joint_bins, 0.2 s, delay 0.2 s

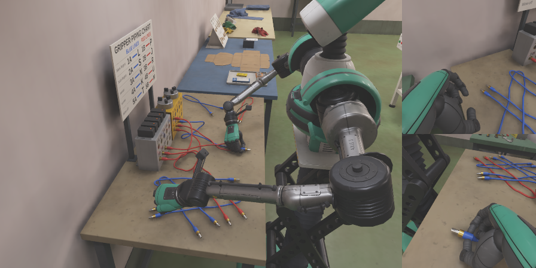R joints 30 66 -67 95 114 -63 -66, 250 -233 -3, -47 7 -88, 16 99 0, 3, tips 18 32 107, 18 57 108, 7 44 74, -10 40 66, -21 39 59. L joints 70 92 -91 111 107 -26 11, 433 323 180, -1 -50 -87, -100 3 -1, 13, tips 18 -27 106, 17 -67 108, 6 -43 74, -10 -40 66, -22 -39 59. Torso joints 390. Base. Camera 237 953 818, 15 -84 -53, -98 -18 0

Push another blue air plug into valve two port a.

129 130 129 132 128 128 130 0 129 129 127 129 127 127 128 128 126 128 128 127 129 128 127 128 128 128 128 128 128 128 36 128 128 128 128 128 128 128 128 128 128 128 128 128 128 128 128 128 128 128
